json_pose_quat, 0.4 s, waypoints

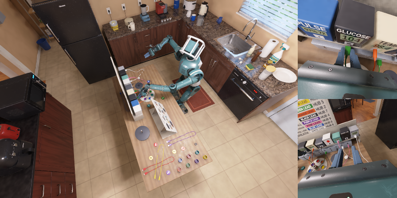R 514 -332 346, 91 0 -42, 0 -100 -1, 27. L 749 148 133, 67 8 -74, 12 -99 0, 17. Base. Camera 756 1082 1508, -8 -53 -84, -96 26 -8
{"right": {"position": [0.514, -0.332, 0.346], "rotation": [0.002, -0.843, 0.002, -0.538], "gripper": 0.027}, "left": {"position": [0.749, 0.148, 0.133], "rotation": [0.020, -0.931, -0.057, -0.361], "gripper": 0.017}, "base": [0.000, 0.000, 0.000]}

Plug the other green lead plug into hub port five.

{"right": {"position": [0.514, -0.331, 0.347]}, "left": {"position": [0.760, 0.149, 0.133], "rotation": [0.020, -0.931, -0.056, -0.361], "gripper": 0.000}}
